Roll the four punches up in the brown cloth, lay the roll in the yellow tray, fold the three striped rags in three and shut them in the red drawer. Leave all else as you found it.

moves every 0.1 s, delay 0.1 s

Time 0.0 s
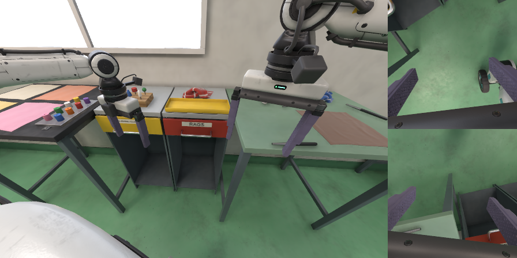C538 R543559310500600500410500544128e593502254 L444584341500600500590500457128e387513292 E526538

hold
E490499
E467498
E433496
E401494
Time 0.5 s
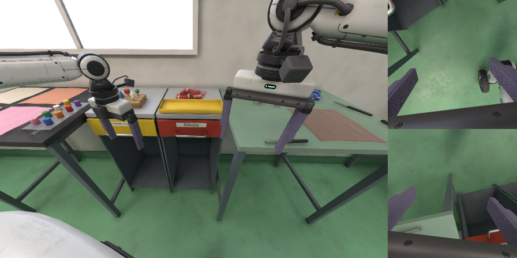C538 R533559314500600500405500532128e589502265 L430584333500600500595500468128e380513277 E519538

E378493
E370493
E377493
E400494
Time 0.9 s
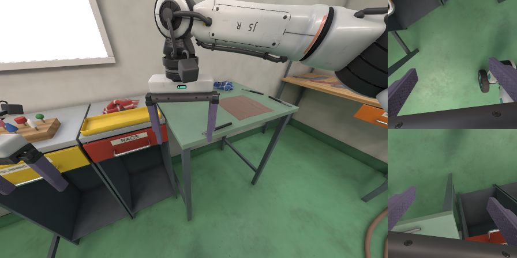C536 R484559317500600500402500479128e557503303 L386584280500600500598500521128e371513206 E488536

E434496
hold
hold
hold
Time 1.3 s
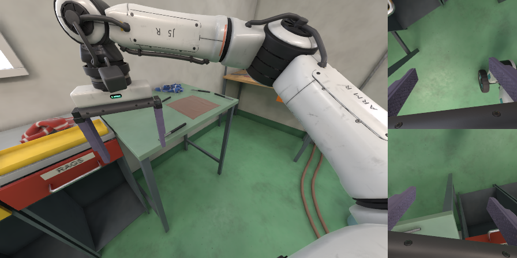C535 R464560310500600500409500458128e538503313 L377585252500600500591500542128e379514177 E475535

hold
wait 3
E510512
E529539
E553572
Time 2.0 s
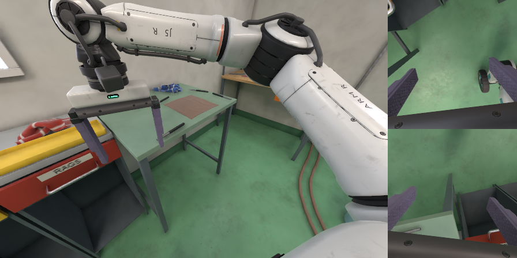C537 R465559311500600500409500459128e540503313 L377584255500600500591500541128e378513180 E476536

E572598
E578606
E569593
E546562
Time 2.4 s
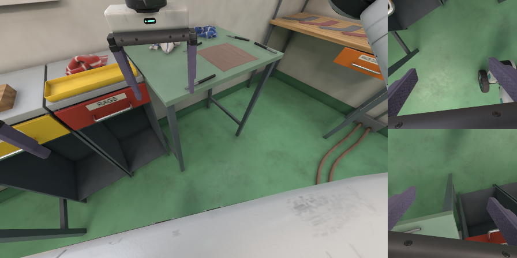C560 R491551325500600500401500488128e563495305 L391576296500600500599500513128e370505224 E493560

hold
hold
hold
hold
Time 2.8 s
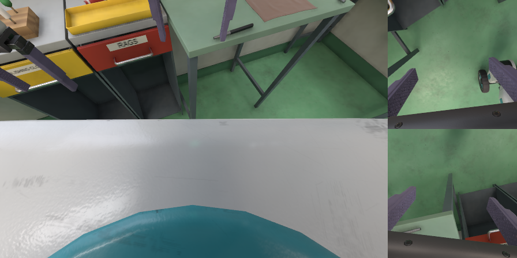C569 R502548329500600500400500499128e571492300 L399573312500600500600500501128e370502243 E500569

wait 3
R500497500 L500497500
R500491500e500491500 L500491500e500491500
R500484500e500483500 L500484500e500483500
R500479500e500479500 L500479500e500479500
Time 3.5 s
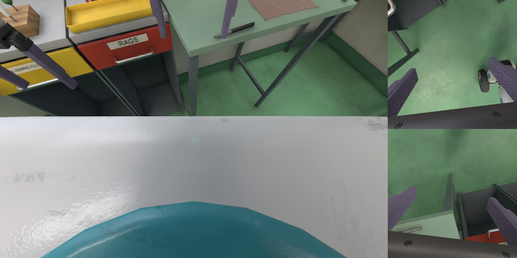C569 R502548329500600500400500500128e571491300 L399573313500600500600500501128e370501243 E500569

R500475500e499478499 L500475500e500478500
R500476500e499479500 L500476500e500478500
R500478500e500479500 L500478500e500479500
R500480500e500479500 L500480500e500479500
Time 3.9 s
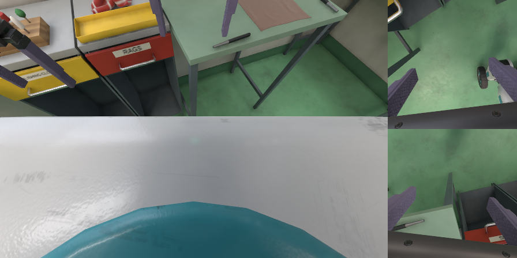C569 R503547329500600500400500500128e571490300 L399572313500600500600500501128e370501243 E500569

R500479500e500479500 L500479500e500479500
R500480500e500480500 L500480500e500479500
R500480500e500480500 L500480500e500480500
R500481500e500480500 L500481500e500481500
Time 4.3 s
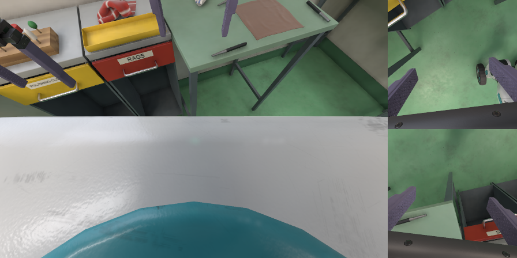C569 R503547329500600500400500500128e571490300 L399571313500600500600500501128e370501243 E500569

R500481500e500480500 L500481500e500481500
R500482500e500481500 L500482500e500481500
R500485500e501483501 L500485500e500482500
R500491500e501487501 L500491500e499486500
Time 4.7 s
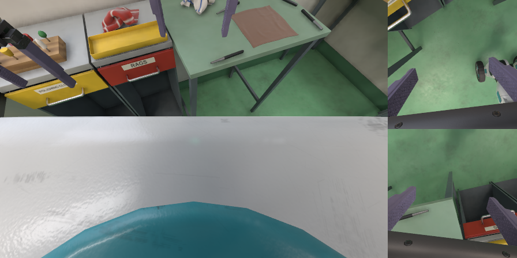C569 R502547329500600500400500500128e571490300 L399572313500600500600500501128e370501243 E500569

hold
hold
hold
hold
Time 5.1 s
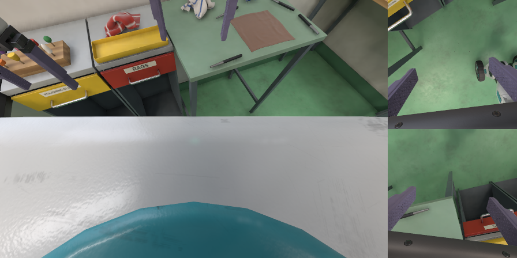C569 R502549329500600500400500500128e571492300 L399573312500600500600500501128e370502243 E500569

hold
B500500498
B500500492
B500500484
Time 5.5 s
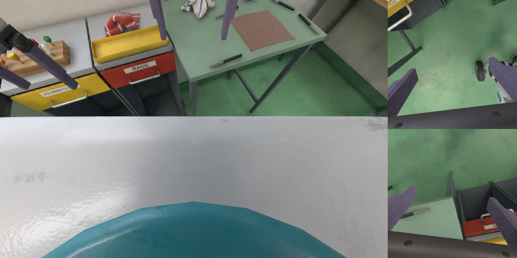C569 R502548329500600500400500500128e572492300 L399573313500600500600500501128e370502244 E500569

B500500474
L501500500 B500500465
R501500500 B500500456
B500500449
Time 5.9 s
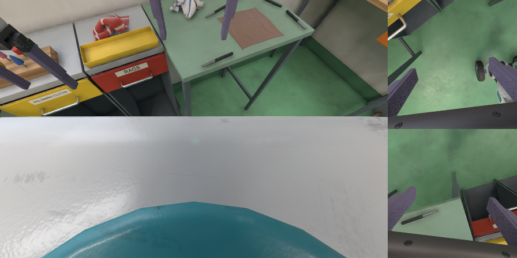C569 R503548329500600500400500500128e573492299 L400573313500600500600500501128e371502246 E500569

L501499501 B500500442
R501500500 B500500436
B500500431
B500500427
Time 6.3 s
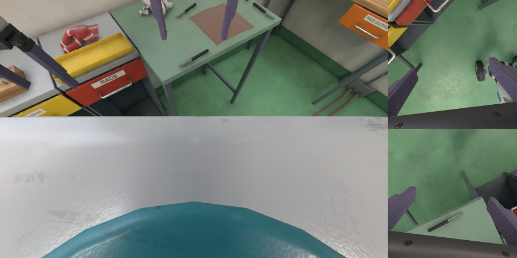C569 R503548328500600500400500500128e574492298 L400573313500600500600500501128e371501248 E500569

B500500424
B500500421
B500500420
B500500421
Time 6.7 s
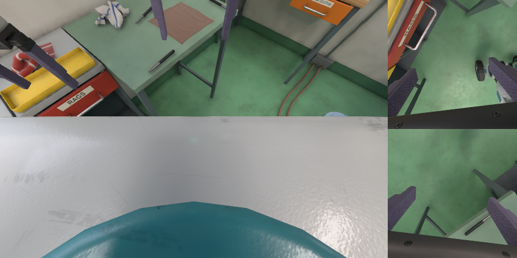C569 R503548328500600500400500500128e574492298 L400573313500600500600500501128e371501248 E500569

B500500423
R500499500 L500500500 B500500425
B500500428
B500500432
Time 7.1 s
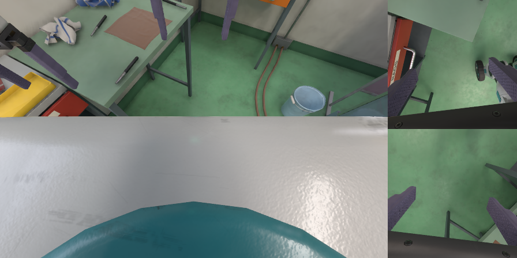C569 R503548329500600500400500500128e574492298 L400573313500600500600500501128e371501248 E500569

B500500438
B500500445
B500500452
R499500500 B500500459
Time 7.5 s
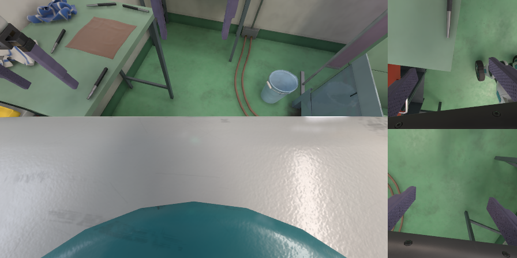C569 R503548329500600500400500500128e573492299 L400573313500600500600500501128e371501246 E500569

B500500468
L499500499 B500500477
B500500486
R499500500 L499500499
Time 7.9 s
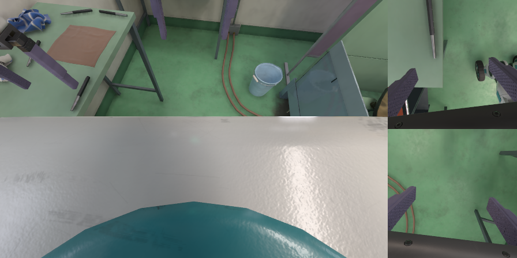C569 R503548329500600500400500500128e572492300 L400573313500600500600500501128e370502244 E500569

B505500499
B514500500
B523500500
B532500500
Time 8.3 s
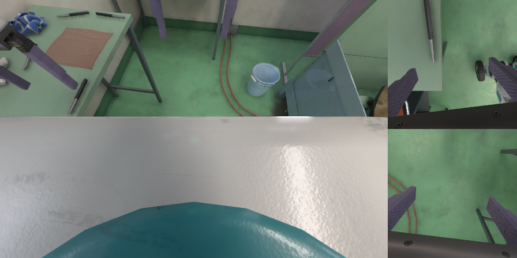C569 R502548329500600500400500500128e571492302 L399573313500600500600500501128e370502245 E500569

B539500500
B546500499
B553500499
B558500500
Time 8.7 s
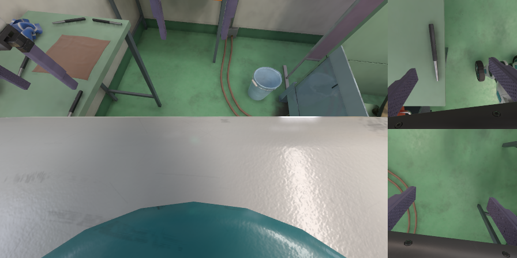C569 R502548329500600500400500500128e571492304 L399573313500600500600500501128e370502247 E500569

B562500500
B565500499
B567500499
B568500500
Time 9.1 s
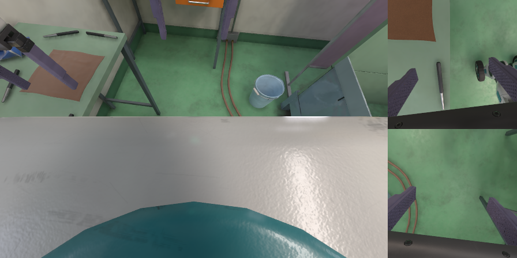C569 R502548329500600500400500500128e571492304 L399573312500600500600500501128e370502247 E500569

B567500500
B566500499
B563500499
B559500500
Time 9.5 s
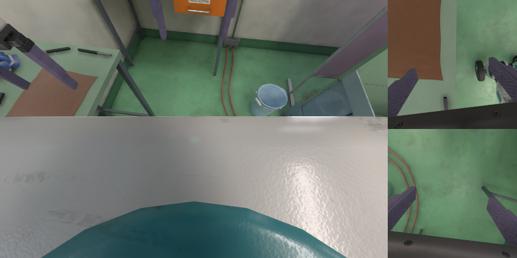C569 R503548329500600500400500500128e571492304 L399573312500600500600500501128e370502247 E500569

B554500500
B548500499
B541500499
B534500500
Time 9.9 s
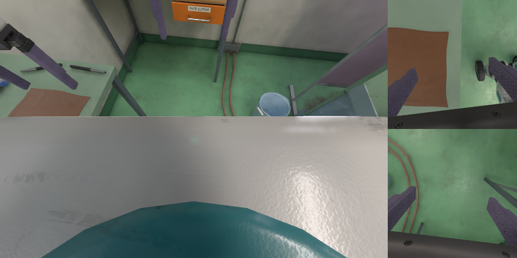C569 R502548329500600500400500500128e571492302 L399573312500600500600500501128e370502245 E500569

B526500500
B517500500
B507500500
B502500503
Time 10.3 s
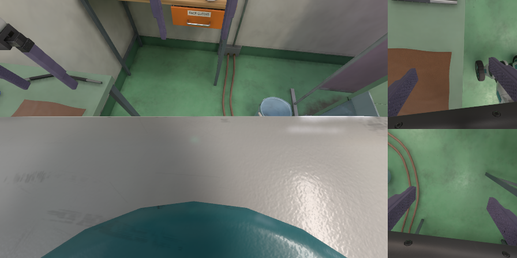C569 R502548329500600500400500500128e571492300 L399573312500600500600500501128e370502243 E500569

B501500508
B503500516
B506500524
R499500500 B508500531
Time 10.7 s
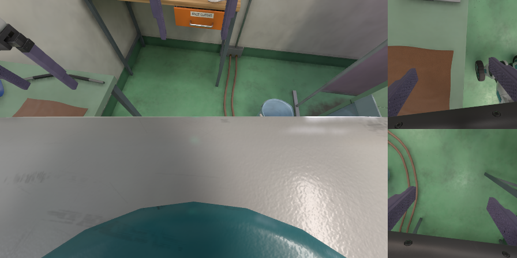C569 R502548329500600500400500500128e570492302 L399573312500600500600500501128e370502242 E500569

B509500538
L499500499 B510500545
B511501551
B512501557
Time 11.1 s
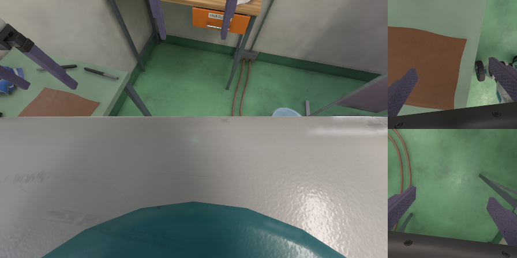C569 R502548329500600500400500500128e569492302 L399573312500600500600500501128e369503241 E500569

R499500500 B513501562
B514501567
B515501571
B516501574
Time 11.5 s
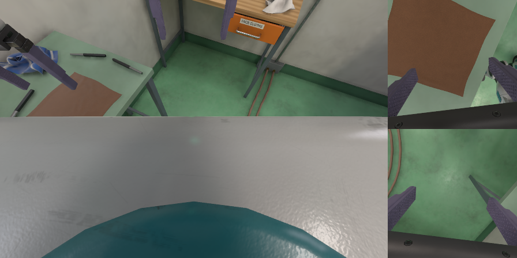C569 R502548329500600500400500500128e568492303 L399573312501600500600499501128e369503240 E500569

B517501577
L499500499 B517501580
B517501581
R499500500 B517501582
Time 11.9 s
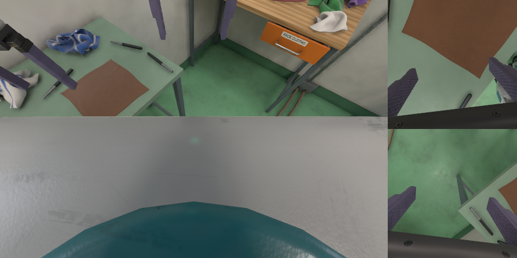C569 R502548329500600500400500500128e568492303 L399573312501600500600499501128e369503239 E500569

B517501582
B517501581
B517502579
B517502577
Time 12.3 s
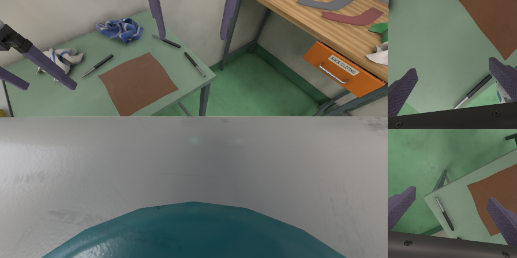C569 R502548329500600500400500500128e568492303 L399573312501600500600499501128e369503239 E500569

B516501574
B515500571
R501500499 L501500500 B514501567
B514501562
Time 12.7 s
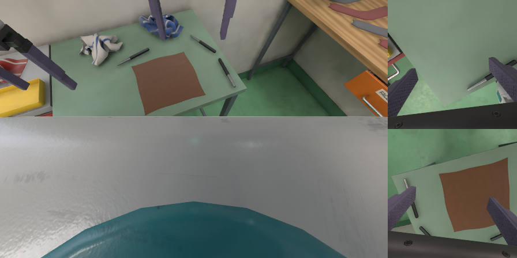C569 R502548329500600500400500500128e569492303 L399573312501600500600499501128e369503240 E500569

B512501556
B511500550
B509500544
B508500538
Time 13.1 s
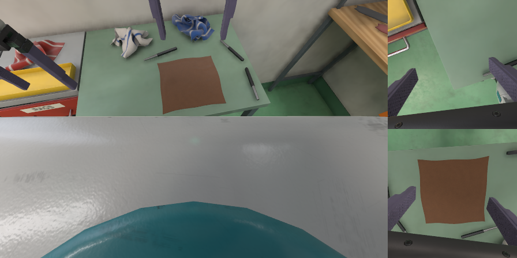C569 R502548329500600500400500500128e570492302 L399573312501600500600499501128e369503241 E500569

L500500501 B507500531
R501500500 B505500524
B503500516
L501500500 B502500508
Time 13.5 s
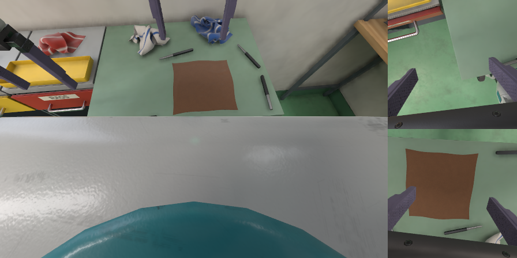C569 R502548329500600500400500500128e571492301 L399573312501600500600499501128e370503243 E500569

hold
hold
hold
L500499500
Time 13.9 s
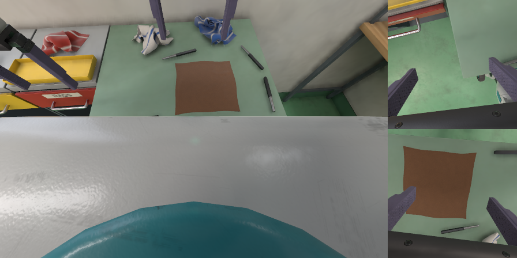C569 R502548329500600500400500500128e571492300 L399573312500600500600500501128e370502243 E500569

hold
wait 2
E500491
E500469
E500441
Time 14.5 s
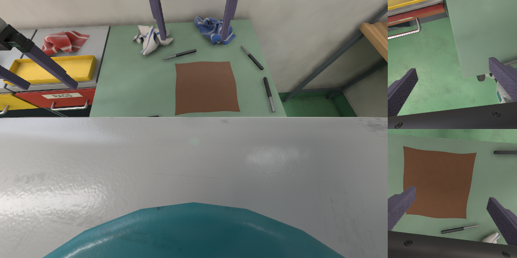C568 R502549328500600500400500500128e571492300 L399573312500600500600500501128e370502243 E500568

E500424
E500429
E500454
hold
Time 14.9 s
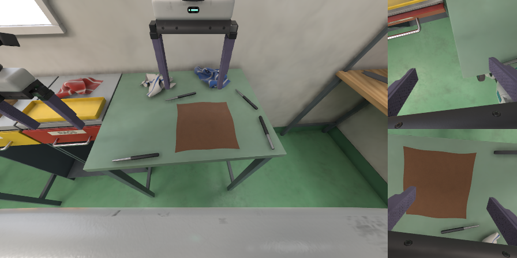C551 R502554322500600500400500500128e571497294 L399578307500600500600500501128e370507237 E500551

hold
hold
hold
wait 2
B502500500
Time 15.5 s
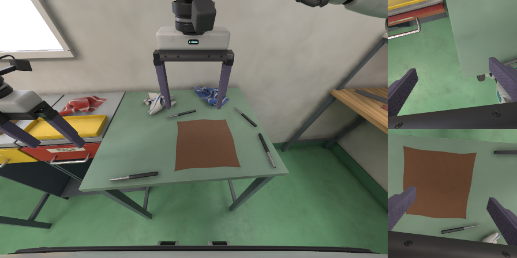C548 R502555322500600500400500500128e571498293 L399579306500600500600500501128e370508237 E500548

B511500500
B526500500
B537500500
B538500500
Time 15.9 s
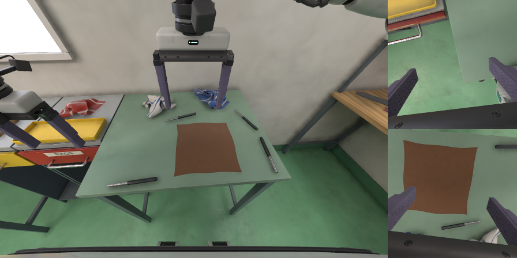C548 R502555322500600500400500500128e571498294 L399579306500600500600500501128e370509237 E500548

B528500499
hold
hold
hold
